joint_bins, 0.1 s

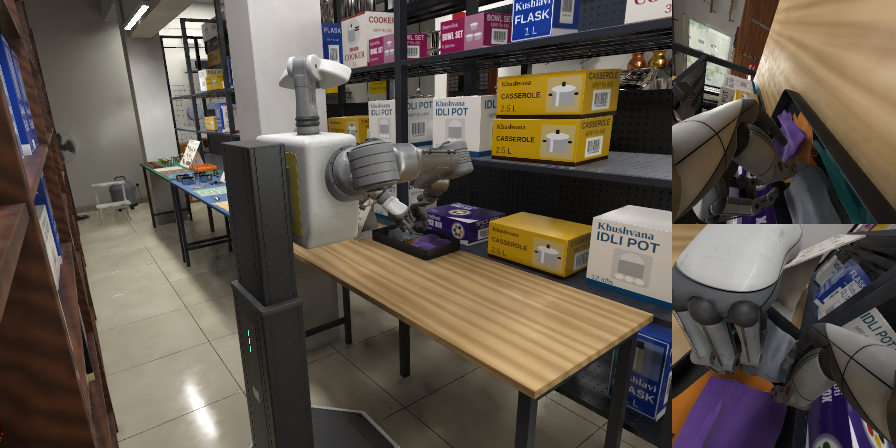R joints 90 5 -95 59 108 -33 -25, 670 235 73, 10 -1 -99, 6 100 -1, 17, tips 15 28 134, 17 74 135, 7 47 80, -11 43 71. L joints 70 74 -107 116 20 -6 12, 593 232 75, 51 0 -86, 0 100 -1, 17, tips 15 -28 134, 16 -74 136, 7 -47 80, -11 -43 72. Torso joints 734. Base. Camera -492 -1025 597, 49 82 -28, 85 -53 -6

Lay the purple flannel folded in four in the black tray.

130 129 128 130 128 127 131 40 128 128 128 128 128 128 128 128 128 128 128 128 133 130 125 130 130 129 128 40 128 128 128 128 128 128 128 128 128 128 128 128 128 128 128 128
